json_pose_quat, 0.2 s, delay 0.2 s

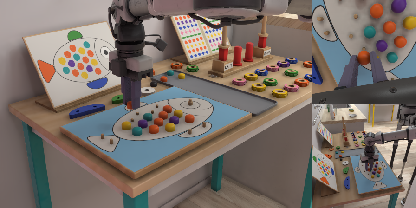R 692 106 842, 1 0 -100, -94 34 -1, 23. Base. Camera 254 837 1200, 41 -82 -40, -89 -45 -1
{"arm": {"position": [0.692, 0.106, 0.842], "rotation": [0.003, -0.574, 0.819, -0.002], "gripper": 0.023}, "base": [0.000, 0.000, 0.000]}

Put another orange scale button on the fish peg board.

{"arm": {"position": [0.692, 0.104, 0.829], "gripper": 0.000}}
